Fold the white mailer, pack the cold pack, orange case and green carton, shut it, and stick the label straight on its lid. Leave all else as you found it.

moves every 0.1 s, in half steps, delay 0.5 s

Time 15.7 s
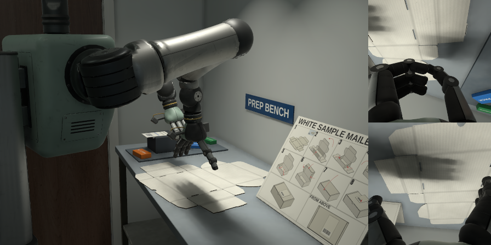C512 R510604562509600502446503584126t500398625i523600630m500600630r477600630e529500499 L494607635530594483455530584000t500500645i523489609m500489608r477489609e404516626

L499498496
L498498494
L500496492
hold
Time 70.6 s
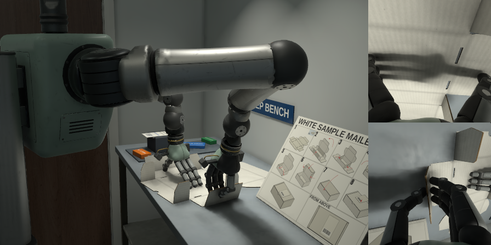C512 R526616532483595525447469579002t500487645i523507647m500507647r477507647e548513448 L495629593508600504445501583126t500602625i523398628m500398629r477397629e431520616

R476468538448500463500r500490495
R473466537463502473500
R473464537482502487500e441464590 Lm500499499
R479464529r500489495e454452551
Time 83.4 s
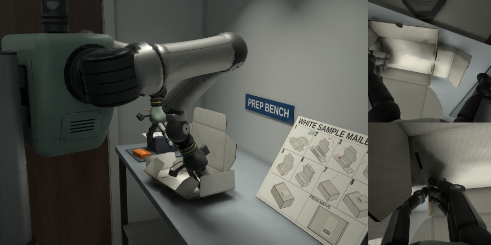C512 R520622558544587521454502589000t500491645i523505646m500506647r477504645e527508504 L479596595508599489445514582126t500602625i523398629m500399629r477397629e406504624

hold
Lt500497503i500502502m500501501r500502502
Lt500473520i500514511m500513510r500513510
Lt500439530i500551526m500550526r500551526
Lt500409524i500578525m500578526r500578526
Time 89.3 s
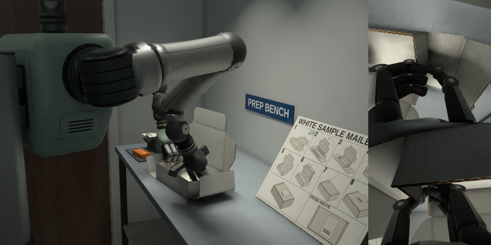C512 R520622557544587521454502589000t500491645i523505645m500506646r477504646e527509504 L485620606513597477450526582000t500500645i523489606m500489608r477489607e409517624

hold
Li500501508r500500502
R502500499500500500500
hold
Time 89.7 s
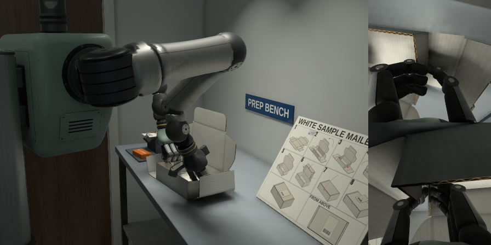C512 R520622557544587521454502589000t500491645i523506645m500506646r477504646e527509504 L486620605513596477450526582000t500500645i523489606m500489608r477489608e409517624

L499524502
hold
R500500500500500500500
Li500500505
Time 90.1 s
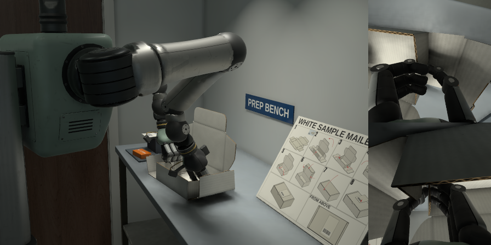C512 R520622557544587521454502589000t500491645i523506645m500506646r477504646e527508504 L486620606513596477450526582000t500500645i523490608m500489608r477488609e409517625

Li500500505r500501502
hold
Rt500519490i500495499m500482490 Li500499504
Rt500510496i500497500m500490496r500496499 Lr500500504
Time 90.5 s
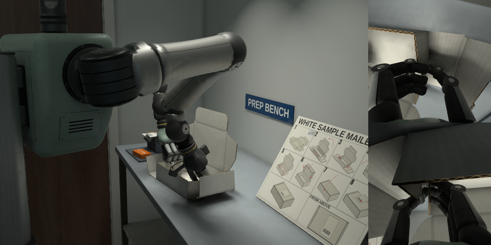C512 R520621557544587521454502589000t500491645i523506645m500506646r477504646e527508504 L486619606514596477450526582000t500500645i523490609m500489608r477489608e409517625

Rt500499500i500499500m500499500r500500501
Ri500500499m500501500r500501500 Lr500499505
Ri500501499 Li500499503
Rt500500499m500501499r500501499 Lr500498506
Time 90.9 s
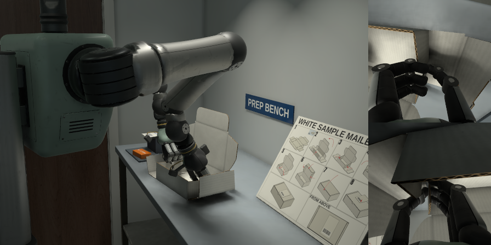C512 R520621558544587521454502589000t500491645i523506646m500506646r477504646e527508504 L486620606514596478450526582000t500500645i523490610m500489608r477490606e409517625

Rt500499499i500502500m500501499r500502499
Rt500495500i500506501m500506500r500506500 Li500499502
R502500499t500490500i500512501m500510500r500511500 Lr500498506
Rt500488500i500513501m500512500r500514501 Lr500498507
Rt500490500i500511500m500511500r500512500 Li500500502
Rt500494500i500508500
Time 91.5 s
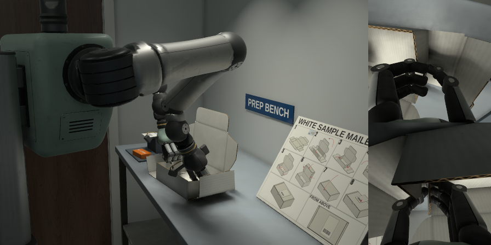C512 R520621557544587521454502589002t500489645i523508645m500508646r477506646e527508504 L486620606514596478449526582000t500500645i523489610m500489608r477490607e409517625

Ri500505500r500504500
Ri500501500 Li500501502
Lr500499506
R504476499498502501500 Li500501501
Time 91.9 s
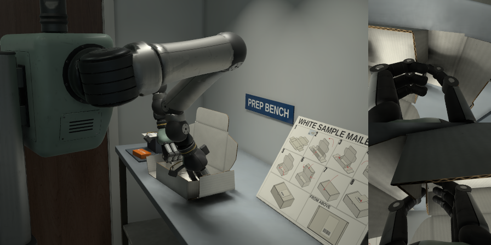C512 R520621557544587521454502589024t500478645i523520646m500519646r477519646e527508504 L486620606515596478450526582000t500500645i523488609m500489608r477489607e409517625

R505440496 Lr500499507
R507416496498500499500
R508408493496494499500t500499500m500501500r500501500e502432472
R511424482492468502500e521436442
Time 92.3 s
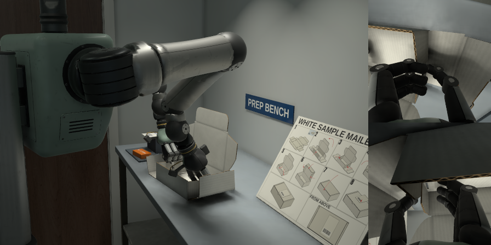C512 R520621557544587521454502589030t500475645i523524646m500523646r477522646e527508504 L486620606515596478450526582000t500500645i523489609m500489608r477489608e409517625

R515450464488434503500r500501500e551450396
R517470451485414506500e561468367 Lr500500505
R518474449485408506500e554480357 Li500500503
R516474449485406506500e541486361
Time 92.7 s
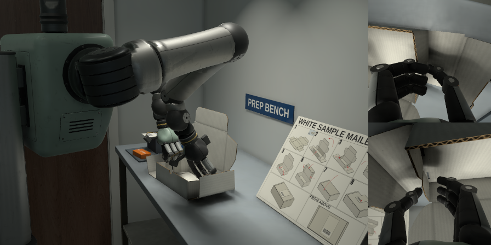C512 R521608557545587520454504589030t500475645i523524646m500523646r477522646e528497500 L486620606515596478450526582000t500500645i523489608m500489608r477489609e409517625

R515474452485404506500e526492376
R514474456485404506500e515494400
R516476456485402506500e511508422 Li500500504r500500504
R517480460486404502500e505506453
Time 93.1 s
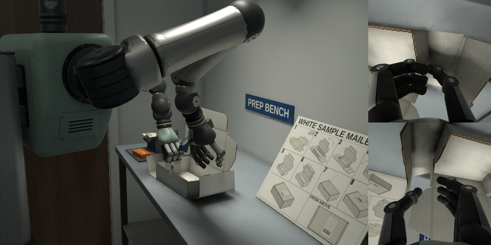C512 R524597548526591531413508548032t500475645i523524646m500524646r477523646e539489474 L486620606515596478450526582000t500500645i523489607m500489608r477489609e409517625

R517490466488408495500e501502483
R517500474493412490500e502506499
R517510480497416484500e500504508
R517516487500420479500e504512507 Lr500500504
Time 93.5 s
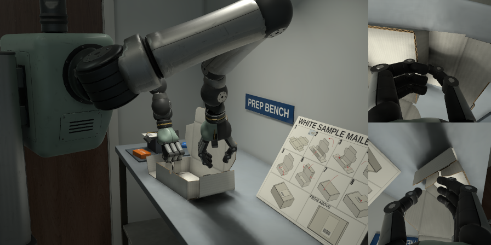C512 R527591538498595530403505478032t500475645i523524646m500524646r477524646e543488451 L486620606515596478450526582000t500500645i523489608m500489608r477489609e409517625

R517518487502420477500
R519520486504422478500e504512501
R519518488504422478500e505514496
R519518486504422478500 Li500500504r500500503
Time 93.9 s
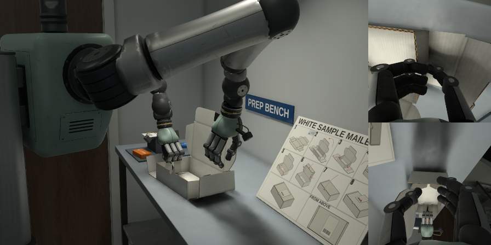C512 R530590531487597520431506428032t500475645i523524646m500524646r477524646e543488449 L486620606515596478450526582000t500500645i523489608m500489608r477489609e409517625

R517518487502420479500
R516528489502426479500e507520496
R510546493503440482500
R506564498505458490500e514548498 Lr500499504
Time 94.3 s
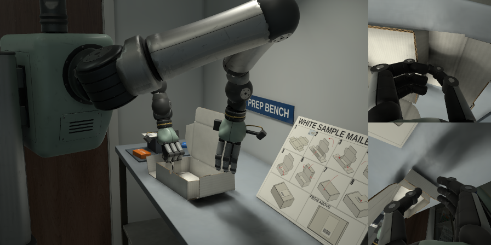C512 R534594528492598516485515402032t500475645i523524646m500524646r477524646e544491449 L486620606515596478450526582000t500500645i523489608m500489608r477489609e409517625

R498574509512480499500e516568491
R490568517521496508500t500497500i500503500m500503500r500503500e515574466
R486544523536502517500e507568431
R479520529547504520500t500497500i500503500r500503500e499558413
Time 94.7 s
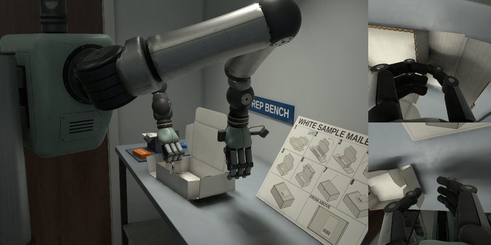C512 R537600525498599516541515410032t500475645i523524646m500524646r477524646e545495448 L486620606515596478450526582000t500500645i523489608m500489608r477490608e409517625

R475506534552506520500t500495500i500505500m500504500r500505500
R469498544550510515500t500496500r500504500
R462490555548514507500
R457480560540518495500t500496500m500502500r500502500
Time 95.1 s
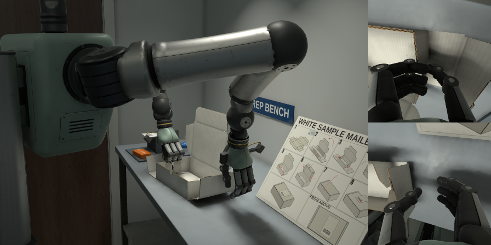C512 R536614528494596527552526419034t500473645i523525646m500525646r477525646e548509441 L486620606514596478450526582000t500500645i523489608m500489608r477489608e409517625

R453474560532526482500t500496500i500501500
R452472558521530471500t500496500
R455480553508530462500 Li500500503
R461492545495526462500t500497500i500502500m500501500r500501500 Lr500500505
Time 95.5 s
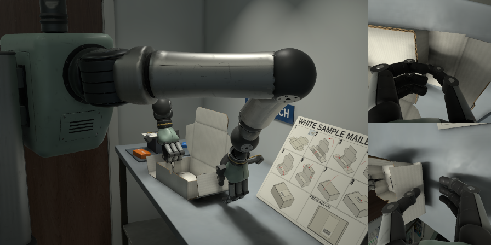C512 R530615536487579560543559432041t500470645i523529646m500529646r477529646e546521427 L486620606514597478450526582000t500500645i523489609m500489608r477489608e409517625

R471506529484516465500t500499500e503502626
R482516518476508467500t500502500i500498500m500498500e494492631
R491518513473506472500t500506499i500497500m500497500r500497500e487504627
R495518510474504476500t500517496i500491498m500491498r500491498e475524616
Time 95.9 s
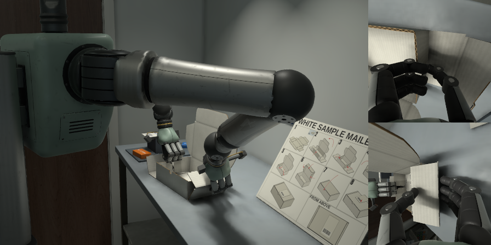C512 R522610548511566575542565436047t500467645i523530646m500531646r477532647e547529436 L486620606515597478450526582000t500500645i523489609m500489608r477489608e409517625

R496516507473502479500t500526492i500487497m500487497r500486497e468528611 Lr500499506
R497518505473502479500t500524492m500487497r500486497e459516616
R497520505474502481500t500520494i500488498m500484497r500483497e455492615
R499520502474502483500t500512497i500490499m500485497r500484497e452474606 Li500500502
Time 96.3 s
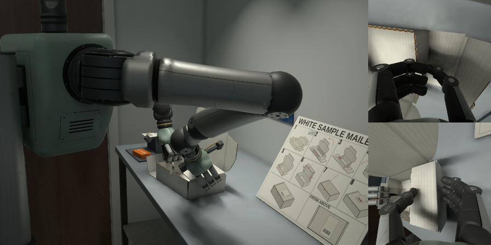C512 R517612553535568564549545425047t500466645i523531646m500530646r477533647e547530462 L486620606515596478450526582000t500500645i523489609m500489608r477489608e409517625

R498518501477502486500t500505500i500493500m500490499r500490499e450462592
R499518502480502489500t500506498i500491498m500488497r500490498e452458577
R498520501483502492500t500510496i500492498m500491498e463466559
R501520498488502493500r500493498e467478543
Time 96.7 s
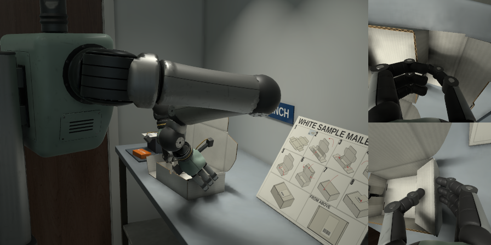C512 R516615554547572551554522419018t500486640i523519644m500521645r477524645e540532484 L486620606515597478450526582000t500500645i523489609m500489608r477489608e409517625

R503520497491502496500t500508497i500493498m500492498r500494499e479488527
R503520495t500510496i500491498m500491498r500493499e487492514
R504520491501502502500m500491497r500493498e496494507
R505520490505500503500t500513495i500488497m500488497r500490498e501492502
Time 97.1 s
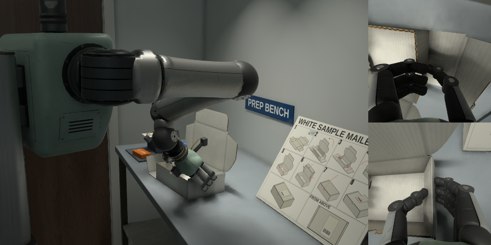C512 R516616554555574540555504416010t500489640i523517645m500517645r477518644e531523500 L486619606515597478450526582000t500500645i523489609m500489608r477489608e409517625

R505518490505500503500e500492500
R505516488504500501500e497494505 Li500500502
R504518491t500514494i500489497m500489497r500491497e492494509
R504518493498502499500e486496515
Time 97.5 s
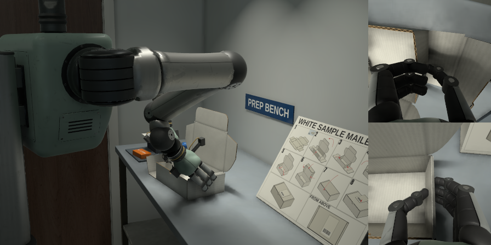C512 R516617554557573537554500416008t500490639i523517645m500516645r477516644e527519505 L486620606515596478450526582000t500500645i523489608m500489608r477489608e409517625

R504518493493502498500e483498520
R502518493491502498500e481496520
R502518493491502496500t500515493i500490497m500490497r500492498e475494522 Lr500498506
R503516495488500495500e474494524
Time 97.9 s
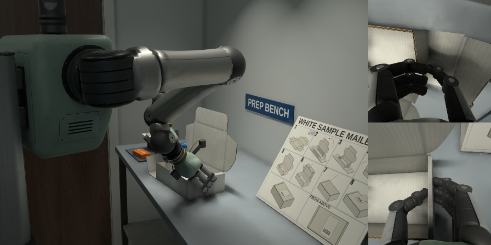C512 R517618553557571541555504416005t500490640i523513644m500513644r477513644e526516506 L486620606515596478450526582000t500500645i523489608m500489608r477489608e409517625

R503518495488500495500e474498524
R505520494489502497500e477500521
Re487504512 Lr500499505
hold
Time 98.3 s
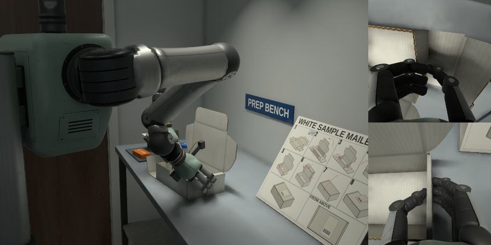C512 R517619553559571538554500416004t500490640i523512645m500512644r477512644e522514510 L486620606515596478450526582000t500500645i523489608m500489608r477489608e409518625

Lr500500505
hold
L498514499i500501503
L504480499502498506500
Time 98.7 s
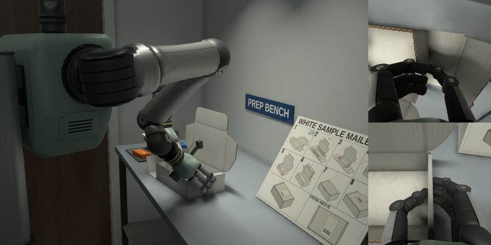C512 R517619553562571533554492416003t500491640i523513645m500512645r477510644e517512514 L486620606515596478450526582000t500500645i523489608m500489608r477489609e409517625

L512442492r500500504
R504514493498500501500 L518408482501498502500i500500499r500500499
R504514493 L512410476i500499498r500500496
L505448482i500499498r500500496
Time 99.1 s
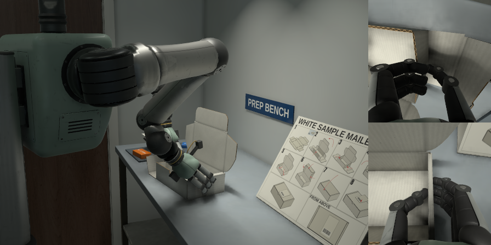C512 R517619553562571533554492416003t500491640i523513645m500512645r477510644e517512514 L486619606515597478449526582000t500500645i523489609m500489608r477489609e409517625

L500486494r500500497
hold
L502500499
hold
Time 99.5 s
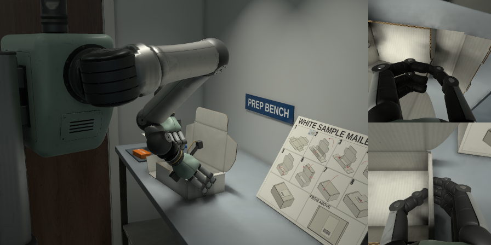C512 R517619553562571533554492416003t500491640i523513645m500512645r477510644e517512515 L489604604514597479448525582000t500500645i523490610m500489608r477489611e409510624

L501500498
L503500497
Le506496498
hold
